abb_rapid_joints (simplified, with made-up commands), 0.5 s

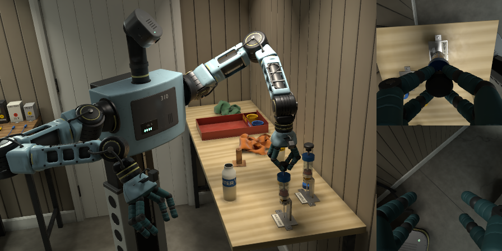R joints 56 89 -53 137 69 -65 132, 452 -287 306, 57 10 -81, 17 -99 0, 60, tips 18 -38 130, 19 38 131, -19 38 131, -19 -38 131. L joints -44 133 28 110 113 -59 90, 446 273 235, 1 1 -100, -64 -77 -1, 9, tips 20 12 129, 19 -14 129, -19 -14 130, -19 15 129. Torso joints 784. Base. Camera 1128 -767 902, -69 62 -38, 69 72 -8
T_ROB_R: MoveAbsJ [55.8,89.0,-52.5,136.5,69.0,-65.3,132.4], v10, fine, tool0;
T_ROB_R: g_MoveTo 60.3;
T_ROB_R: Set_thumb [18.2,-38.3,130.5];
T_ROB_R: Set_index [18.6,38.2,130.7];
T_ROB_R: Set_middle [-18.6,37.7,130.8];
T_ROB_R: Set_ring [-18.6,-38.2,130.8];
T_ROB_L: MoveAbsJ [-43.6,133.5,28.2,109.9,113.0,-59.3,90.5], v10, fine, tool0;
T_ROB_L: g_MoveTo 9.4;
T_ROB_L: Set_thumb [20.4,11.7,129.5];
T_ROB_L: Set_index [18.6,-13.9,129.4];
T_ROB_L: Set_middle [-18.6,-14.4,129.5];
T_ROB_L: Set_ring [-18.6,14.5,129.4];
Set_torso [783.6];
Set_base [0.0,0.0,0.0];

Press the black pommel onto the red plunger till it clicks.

T_ROB_R: MoveAbsJ [56.0,89.1,-52.3,136.6,69.4,-65.5,132.3], v20, fine, tool0;
T_ROB_R: g_MoveTo 60.6;
T_ROB_R: Set_thumb [18.3,-38.4,130.4];
T_ROB_R: Set_index [18.6,38.2,130.8];
T_ROB_R: Set_middle [-18.6,38.2,130.8];
T_ROB_R: Set_ring [-18.6,-38.5,130.7];
T_ROB_L: MoveAbsJ [-42.8,132.8,28.0,110.4,113.5,-60.0,90.1], v10, fine, tool0;
T_ROB_L: g_MoveTo 0.0;
T_ROB_L: Set_thumb [19.0,-6.9,120.4];
T_ROB_L: Set_index [20.6,13.9,114.0];
T_ROB_L: Set_middle [-18.6,14.5,114.4];
T_ROB_L: Set_ring [-16.6,-13.3,114.8];
Set_torso [782.5];
Set_base [0.0,-0.1,0.0];
